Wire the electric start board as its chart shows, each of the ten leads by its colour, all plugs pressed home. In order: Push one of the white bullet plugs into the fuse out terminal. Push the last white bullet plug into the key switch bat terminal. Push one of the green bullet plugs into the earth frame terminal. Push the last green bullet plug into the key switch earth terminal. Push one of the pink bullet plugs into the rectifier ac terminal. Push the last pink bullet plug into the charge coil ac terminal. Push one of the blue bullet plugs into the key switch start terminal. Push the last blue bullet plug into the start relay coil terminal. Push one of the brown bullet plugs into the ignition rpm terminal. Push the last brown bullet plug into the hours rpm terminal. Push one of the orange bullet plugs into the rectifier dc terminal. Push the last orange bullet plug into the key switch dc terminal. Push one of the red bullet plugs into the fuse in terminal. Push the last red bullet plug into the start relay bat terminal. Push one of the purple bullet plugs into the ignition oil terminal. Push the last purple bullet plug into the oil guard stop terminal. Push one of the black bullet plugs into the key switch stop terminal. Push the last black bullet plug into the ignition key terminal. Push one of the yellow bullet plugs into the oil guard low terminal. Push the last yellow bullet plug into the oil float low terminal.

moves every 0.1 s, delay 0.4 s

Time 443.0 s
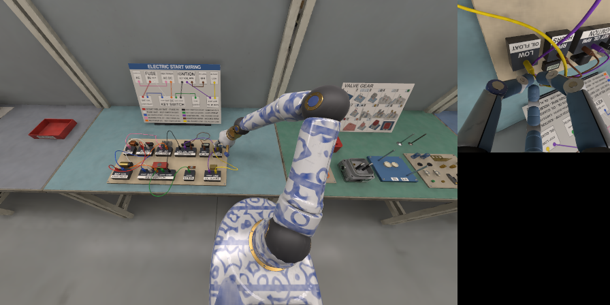C555 R484661381456586526426449544007t500492647i512506646m488507646e555552322 E500555

R471445484491490480500
R471446484491490479500
R473449484491491481500
R476454485492492485500
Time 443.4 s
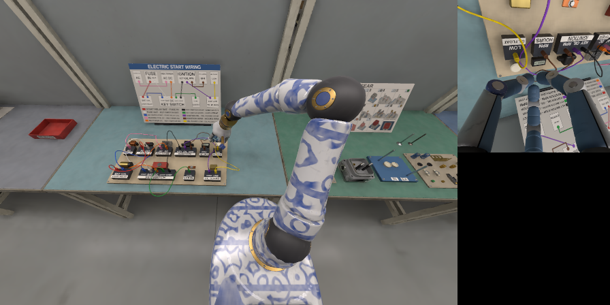C555 R478640374471594517415466540007t500492647i512506647m488507646e546541313 E500555

R482467489494495490500
R489479493497497494500
R495491497
hold
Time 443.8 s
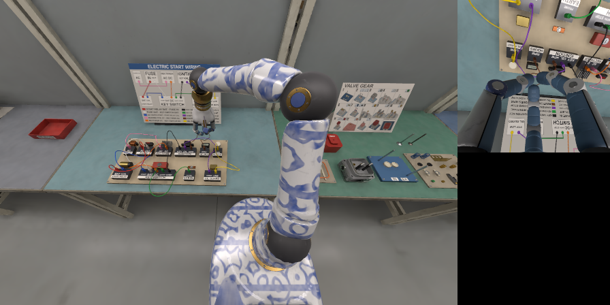C555 R468619367495600503405494530007t500492647i512506647m488507646e532541313 E500555

R500500500499500500500
hold
hold
hold
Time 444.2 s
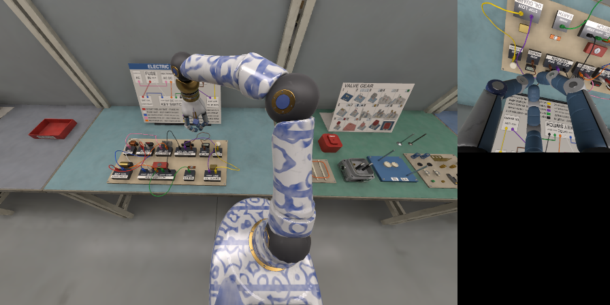C555 R465613365500600501404500527007t500492647i512506647m488507646e528542314 E500555

hold
hold
R500500500
hold
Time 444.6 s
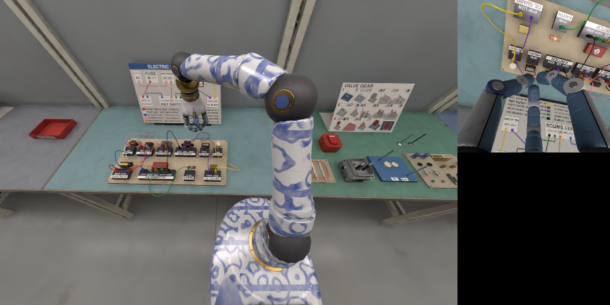C555 R465613365500600500404500527007t500492647i512506647m488507646e528542314 E500555

hold
hold
hold
hold
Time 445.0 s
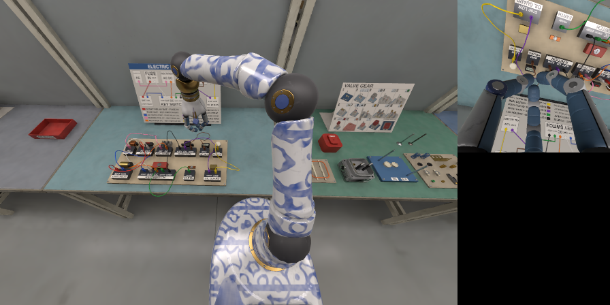C555 R465613365500600500404500527007t500492647i512506647m488507646e528542314 E500555

hold
hold
hold
hold
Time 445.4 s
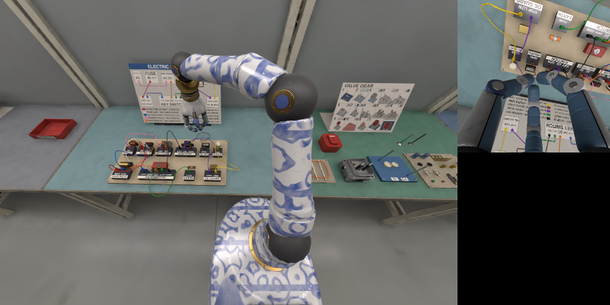C555 R465613365500600500404500527007t500492647i512506647m488507646e528542314 E500555

done
